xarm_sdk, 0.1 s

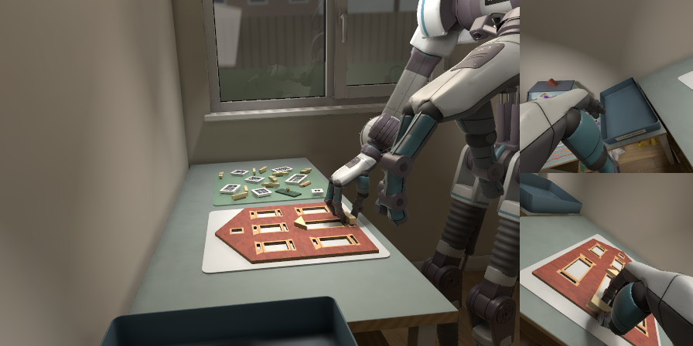R 479 -30 37, 2 -1 -100, 99 -15 2, 13, tips 22 41 153, 30 74 154, 6 73 154. L 672 483 282, 0 0 -100, -100 0 0, 119, tips 21 13 152, 30 -130 154, 6 -130 154. Base. Camera 977 780 418, -28 -92 -26, -95 30 -5
right.set_servo_cartesian([479.4, -29.5, 37.4, 178.7, 0.2, 81.1])
right.set_gripper_position(90)
right.move_thumb(22.2, 40.8, 152.9)
right.move_index(30.3, 74.1, 154.1)
right.move_middle(6.4, 73.4, 154.2)
left.set_servo_cartesian([672.3, 483.2, 282.4, -180.0, 0.0, -89.9])
left.set_gripper_position(850)
left.move_thumb(21.4, 13.5, 151.9)
left.move_index(30.0, -129.6, 153.6)
left.move_middle(5.8, -130.1, 154.5)
base.move(0.0, 0.0, 0.0)

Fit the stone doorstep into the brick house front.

right.set_servo_cartesian([479.7, -29.1, 41.4, 178.7, 0.2, 81.1])
right.set_gripper_position(0)
right.move_thumb(23.5, 57.5, 147.9)
right.move_index(29.8, 63.7, 150.7)
right.move_middle(6.5, 66.0, 150.8)
left.set_servo_cartesian([672.6, 483.3, 281.9, -180.0, 0.0, -90.0])
base.move(0.1, -0.1, 0.0)
